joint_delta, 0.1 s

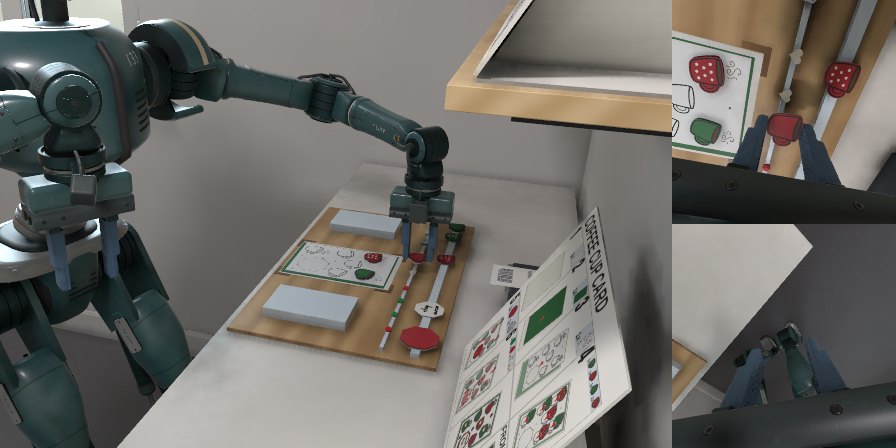R joints 79 61 -62 126 -83 108 -95, 350 -240 220, -1 0 -100, -34 -94 1, 45. L joints 66 54 -72 82 -103 86 -49, 513 359 54, 1 0 -100, 96 27 1, 34. Torso joints 381. Base. Camera 952 -687 588, -47 79 -39, 85 52 3

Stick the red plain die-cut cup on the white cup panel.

L469564502638503497585495 B500500500
